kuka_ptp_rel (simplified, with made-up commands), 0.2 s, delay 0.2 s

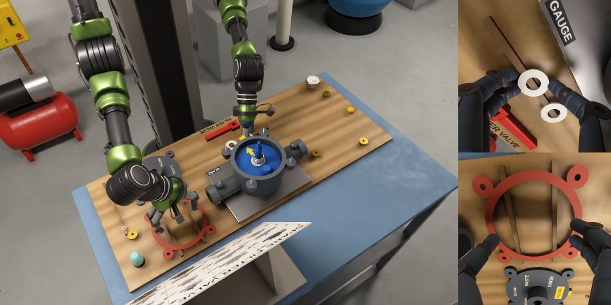R joints 13 26 56 39 -92 75, 598 -270 68, 0 0 -100, 0 -100 0, 90, tips 0 -54 146, 12 53 147, -12 53 147. L joints -22 -8 93 13 -46 160, 440 58 30, 0 0 -100, 80 -59 0, 35, tips 0 26 146, 12 -29 147, -12 -25 147. Torso joints 756. Base. Camera 1060 -338 903, -54 28 -79, 52 86 -5

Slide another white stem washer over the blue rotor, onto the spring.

R: PTP_REL {A1 0.00, A2 0.03, A3 -0.07, A4 0.00, A5 0.02, A6 -0.02}
R: GRIP(90.7)
L: PTP_REL {A1 0.03, A2 -0.29, A3 2.10, A4 -0.18, A5 -1.70, A6 0.14}
L: GRIP(16.4)
L: SET_thumb({thumb_x 0.0, thumb_y -1.5, thumb_z -0.6})
L: SET_middle({middle_x 0.0, middle_y 1.0, middle_z -0.5})
